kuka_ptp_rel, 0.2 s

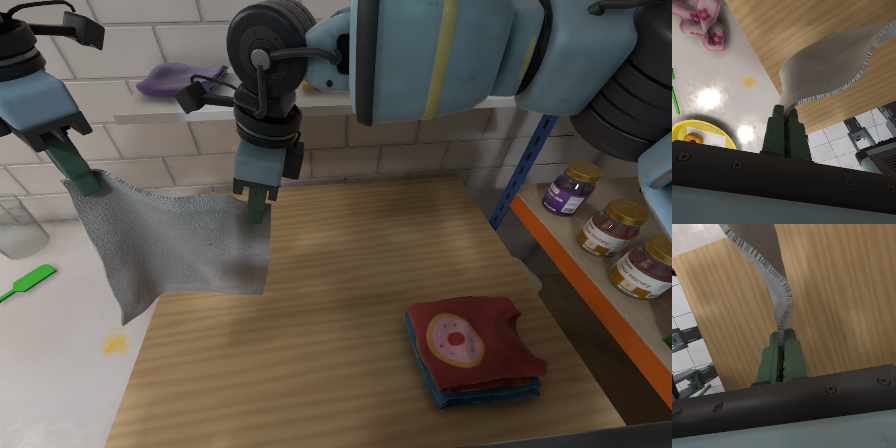R joints 128 9 -96 86 -68 72 -12, 463 73 1118, 2 28 -96, 100 -5 1, 4. L joints 143 47 -104 103 112 -98 13, 454 254 1188, 5 4 -100, -65 -75 -6, 3. Torso joints 470. Base. Head -6 45. Camera 153 -8 1392, 71 -7 -70, -10 -100 0

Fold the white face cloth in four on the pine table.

R: PTP_REL {A1 1.22, A2 -0.43, A3 -0.65, A4 0.30, A5 0.82, A6 3.78, A7 -0.42}
R: GRIP(6.2)
L: PTP_REL {A1 -1.31, A2 1.35, A3 1.27, A4 3.07, A5 -1.53, A6 1.85, A7 -5.44}
L: GRIP(1.3)
